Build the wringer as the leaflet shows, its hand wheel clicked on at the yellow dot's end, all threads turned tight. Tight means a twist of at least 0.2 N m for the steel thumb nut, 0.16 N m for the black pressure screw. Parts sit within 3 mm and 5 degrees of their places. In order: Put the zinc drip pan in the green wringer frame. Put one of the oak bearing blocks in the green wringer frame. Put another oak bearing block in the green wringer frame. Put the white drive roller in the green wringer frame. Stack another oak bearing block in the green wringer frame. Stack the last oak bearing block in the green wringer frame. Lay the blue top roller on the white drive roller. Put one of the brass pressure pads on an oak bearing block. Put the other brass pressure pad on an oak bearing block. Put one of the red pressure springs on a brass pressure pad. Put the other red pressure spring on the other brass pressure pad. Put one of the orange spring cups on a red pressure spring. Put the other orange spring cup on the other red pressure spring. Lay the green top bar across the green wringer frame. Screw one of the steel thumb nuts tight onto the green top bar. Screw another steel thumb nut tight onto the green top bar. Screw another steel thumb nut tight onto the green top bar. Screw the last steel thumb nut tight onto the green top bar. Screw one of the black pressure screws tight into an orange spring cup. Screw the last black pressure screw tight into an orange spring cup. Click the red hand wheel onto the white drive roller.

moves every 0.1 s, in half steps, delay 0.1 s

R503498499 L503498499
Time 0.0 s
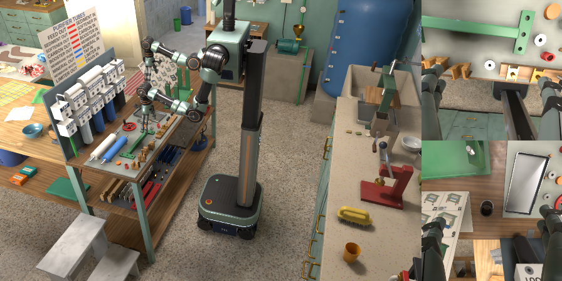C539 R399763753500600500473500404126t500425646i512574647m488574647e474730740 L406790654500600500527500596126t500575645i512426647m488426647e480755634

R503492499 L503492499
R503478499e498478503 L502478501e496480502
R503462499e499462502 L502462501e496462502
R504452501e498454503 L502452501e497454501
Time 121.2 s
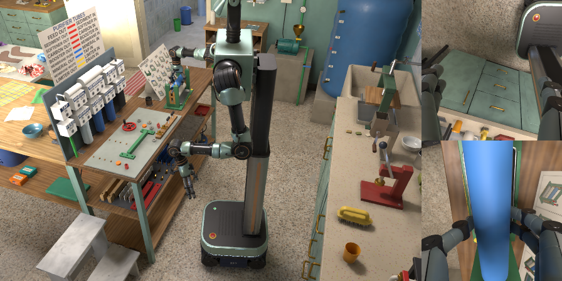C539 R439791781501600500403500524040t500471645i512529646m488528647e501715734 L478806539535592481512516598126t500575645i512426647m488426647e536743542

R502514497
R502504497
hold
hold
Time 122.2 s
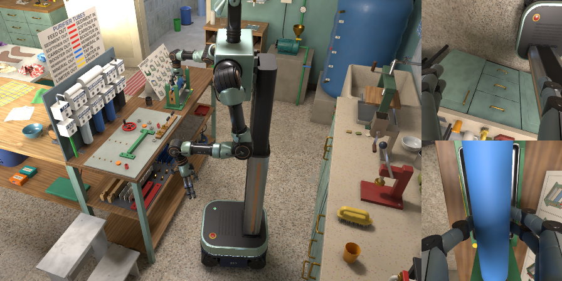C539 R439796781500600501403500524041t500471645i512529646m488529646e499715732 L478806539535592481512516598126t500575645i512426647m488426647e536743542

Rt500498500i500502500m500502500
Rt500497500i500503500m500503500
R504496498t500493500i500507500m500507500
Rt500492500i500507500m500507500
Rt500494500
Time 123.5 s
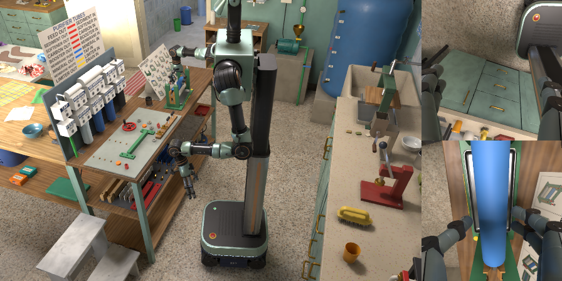C539 R439786781500600501402499521049t500467646i512533647m488533647e505714736 L478806539535592481512516598126t500575645i512426647m488426647e536743542

R472420438502458501500t500502500i500498500m500498500
R468430428501458498500t500507499i500495499m500495499
R467438420499460497500t500515496i500488497m500488497
R470446415498460496500t500502500i500498500m500498500
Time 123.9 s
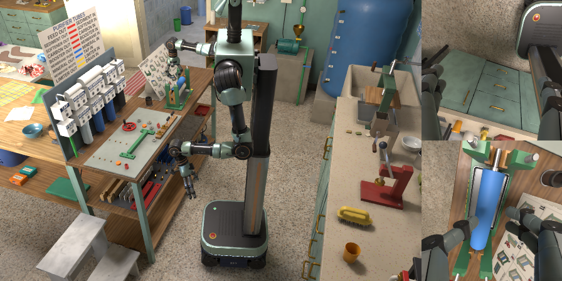C539 R434769770498600503400498493035t500474645i512526646m488526646e509712739 L478806539535592481512516598126t500575645i512426647m488426647e536743542

R476456410498454496500t500495501i500502501m500502501
R483474402496450495500
R492500401497448493500i500503501m500503501
R499530408496450495500
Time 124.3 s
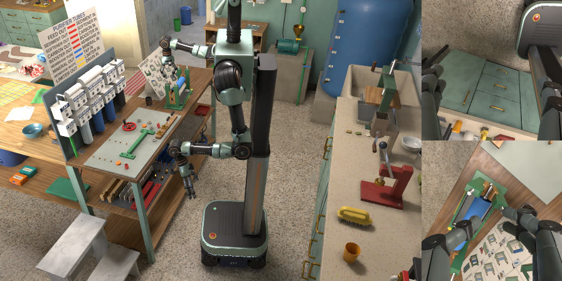C539 R428760751500600501408501460031t500475645i512523646m488523646e504716734 L478806539535592481512516598126t500575645i512426647m488426647e536743542

R504558421497456498500
R507578435497460501500
R507588447499466502500
R506590458501472503500
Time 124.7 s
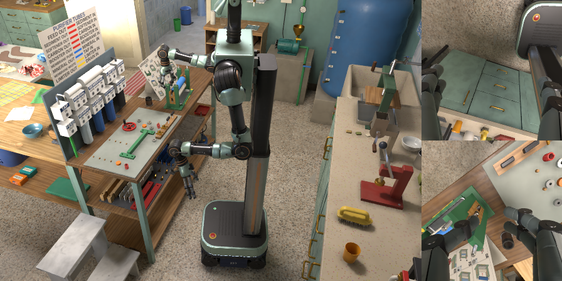C539 R428772733502600500427501431033t500474645i512524647m488524647e504727723 L478806539535592481512516598126t500575645i512426647m488426647e536743542

R503588463499474504500
R500578471499480504500
R499560480501486503500
R501536488502492501500
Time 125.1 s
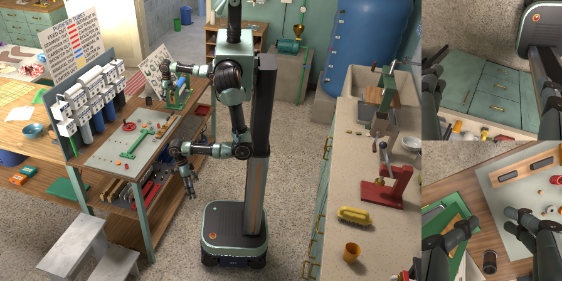C539 R428791725500600500442500419033t500474645i512524647m488524647e506734713 L478806539535592481512516598126t500575645i512426647m488426647e536743542

R502518494500496500500
hold
hold
hold
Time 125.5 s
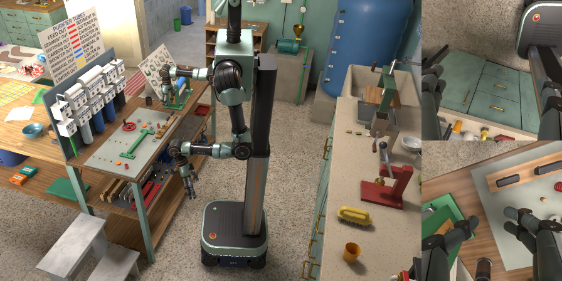C539 R428797724500600500445500416033t500474645i512524647m488524647e506736710 L478806539535592481512516598126t500575645i512426647m488426647e536743542

hold
hold
R500498500
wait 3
R503498499 B499503504
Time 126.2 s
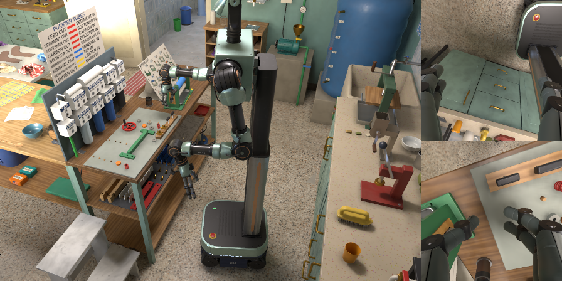C539 R427797724500600500445500416033t500474645i512524647m488524647e506736710 L478806539535592481512516598126t500575645i512426647m488426647e536743542

B494513516
B487527533
R505492489502500501500 B481540548
B478547555
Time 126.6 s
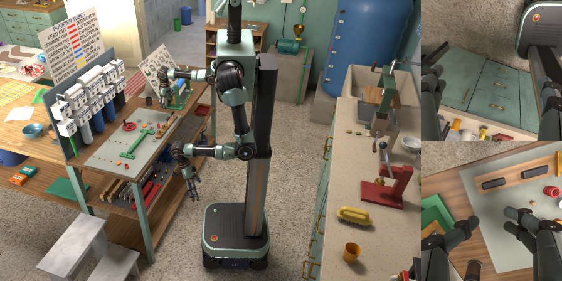C539 R424798715500600499449499414033t500474645i512524647m488524647e504736703 L483805533536591482507517598126t500575645i512426647m488426647e542743536

R506492487 B477549557
B480541550
B486531538
B493515520
